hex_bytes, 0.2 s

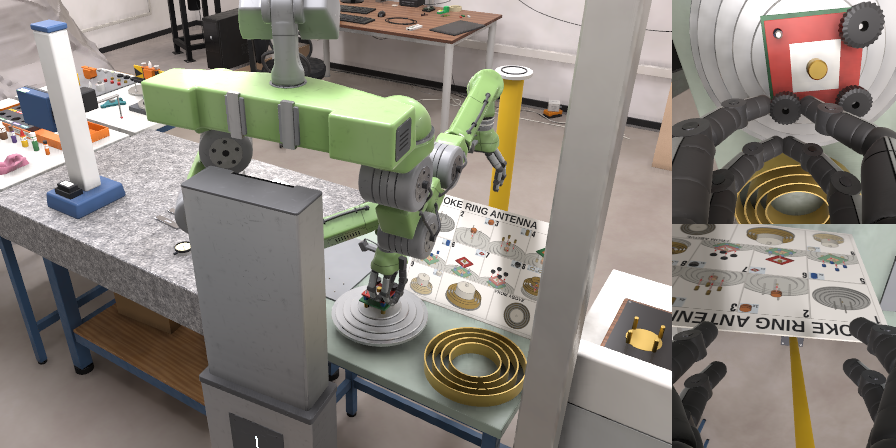R 353 795 1579, 0 100 0, -88 0 47, 100, tips 18 -58 146, 18 58 147, -18 58 147, -18 -58 147. L 111 1014 1367, 0 100 -1, 66 1 75, 19, tips 19 18 146, 18 -17 146, -18 -6 146, -18 5 146. Base. Camera 1139, -1 50 86, 100 2 0

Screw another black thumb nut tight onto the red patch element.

8008047FF8008008003428008008008008008008008008008008008007FC7EA80C7ED7F498EFA08007DC7E480082F7CB8008247D98007DD7D9800800800
